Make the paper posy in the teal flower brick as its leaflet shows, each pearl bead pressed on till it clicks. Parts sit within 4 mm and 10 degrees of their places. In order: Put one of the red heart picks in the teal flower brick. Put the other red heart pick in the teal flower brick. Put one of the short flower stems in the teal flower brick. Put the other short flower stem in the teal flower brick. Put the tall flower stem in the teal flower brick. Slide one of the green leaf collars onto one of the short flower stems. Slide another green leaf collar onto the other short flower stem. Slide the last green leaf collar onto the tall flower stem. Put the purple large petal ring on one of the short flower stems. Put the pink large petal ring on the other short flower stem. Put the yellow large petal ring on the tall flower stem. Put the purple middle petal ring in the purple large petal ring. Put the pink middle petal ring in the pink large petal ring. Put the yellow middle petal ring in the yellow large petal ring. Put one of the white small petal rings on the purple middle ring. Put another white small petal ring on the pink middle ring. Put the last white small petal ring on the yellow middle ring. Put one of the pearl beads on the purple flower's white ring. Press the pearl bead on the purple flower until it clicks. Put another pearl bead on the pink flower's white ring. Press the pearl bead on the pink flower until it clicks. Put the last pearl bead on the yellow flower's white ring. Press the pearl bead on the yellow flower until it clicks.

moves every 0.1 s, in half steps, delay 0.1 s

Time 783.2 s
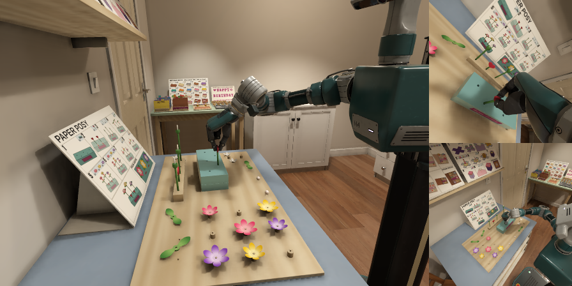C519 R499567438493598519401495490000t515539625i516554626m506545564r490542558l479541552e556543506

R503500499
hold
hold
hold
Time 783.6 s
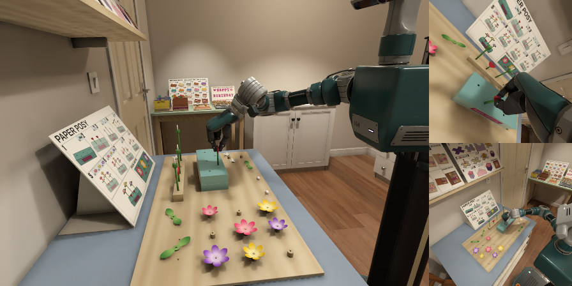C519 R499567438493598519401495490000t515539625i516554626m506545564r490542558l479541552e556543506

R502508497t502508497r500501499
R502516497503500499500
R501522498
R501522498
R503520499
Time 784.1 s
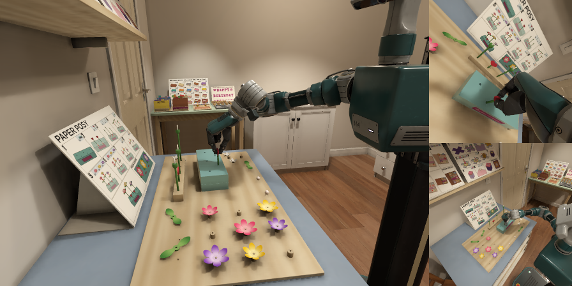C519 R499571438493598520401495490000t515539624i516554626m506545564r490542557l479541552e556545506

R504516498t502506498i501494498
R502510497t500502499i500498499
Rt500499500i500501500
Rt500499500i500501500
